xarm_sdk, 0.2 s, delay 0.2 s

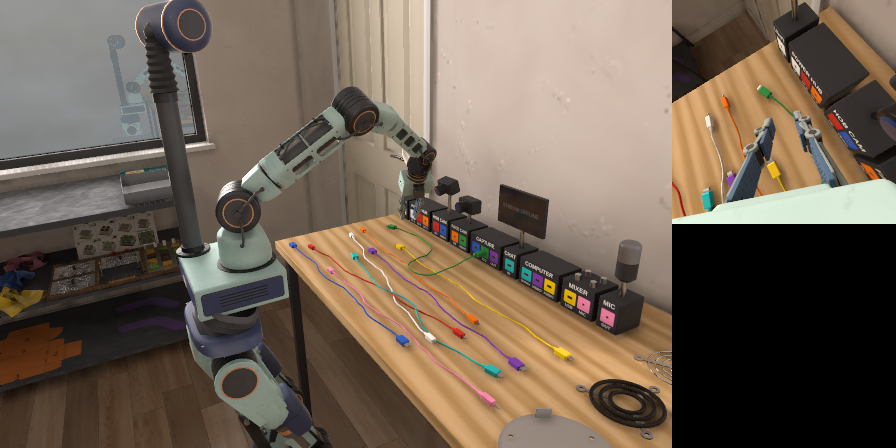R 646 200 95, 15 48 -86, 95 -30 0, 35. Base. Camera -215 -1141 685, 37 85 -36, 90 -42 -6
arm.set_servo_cartesian([646.2, 200.3, 94.8, -180.0, -30.5, 72.6])
arm.set_gripper_position(214)
base.move(0.0, 0.0, 0.0)

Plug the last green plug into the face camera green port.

arm.set_servo_cartesian([645.0, 262.6, 79.1, -180.1, -30.7, 89.5])
